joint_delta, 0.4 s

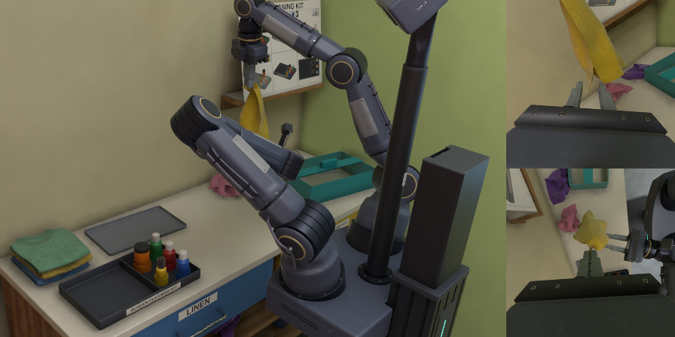R joints -46 44 -33 34 -3 115 117, 495 -49 426, 2 -10 -99, -99 15 -4, 2. L joints 10 44 61 138 30 -76 -92, 442 -26 249, 91 -37 -18, -41 -76 -51, 30. Torso joints 502. Base. Camera -549 1070 854, 61 -68 -41, -72 -69 7

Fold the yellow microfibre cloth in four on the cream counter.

R500500500500500500500498 L497517479469478520493500 B500500500
